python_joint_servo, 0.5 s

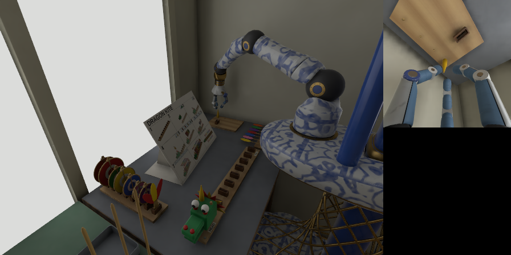R joints 13 62 -17 64 16 49 -57, 636 -245 105, 9 -8 -99, 89 45 4, 26, tips 0 -21 147, 18 10 147, -18 11 146. Torso joints 573. Base. Camera -22 799 592, 58 -67 -46, -77 -63 -4
arm.servo_j([0.235, 1.089, -0.290, 1.121, 0.281, 0.853, -0.999])
arm.gripper.move(0.026)
arm.move_thumb(0.000, -0.021, 0.147)
arm.move_index(0.018, 0.010, 0.147)
arm.move_middle(-0.018, 0.011, 0.146)
torso.move(0.573)
base.move(0.000, 0.000, 0.000)

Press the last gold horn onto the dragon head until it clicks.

arm.servo_j([0.270, 1.160, -0.285, 1.009, 0.280, 0.881, -1.004])
arm.move_index(0.018, 0.011, 0.146)
